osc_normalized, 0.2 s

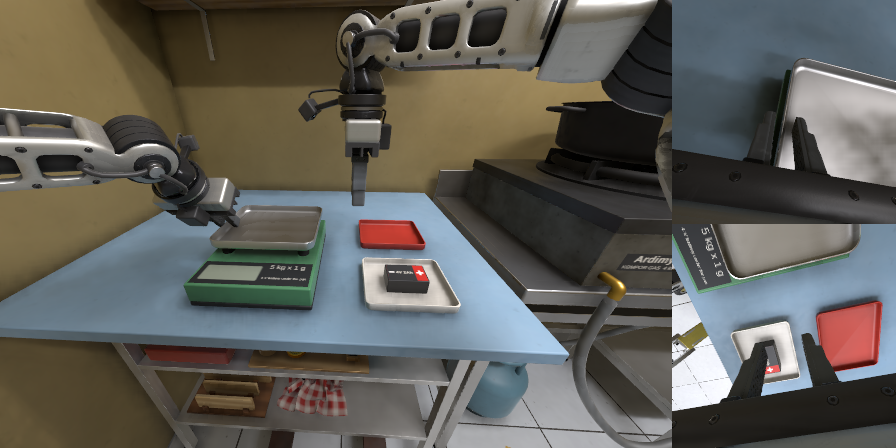R 474 -179 158, 0 0 -100, 94 -34 0, 40. L 587 59 88, 60 -23 -77, -35 -94 0, 21. Base. Camera 127 -28 291, 85 -27 -46, -31 -95 0

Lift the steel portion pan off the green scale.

[0.000, 0.000, 0.000, 0.000, 0.000, 0.000, 0.27, 0.001, 0.001, -0.003, 0.000, 0.000, 0.000, 1.00, 0.000, 0.000, 0.000]
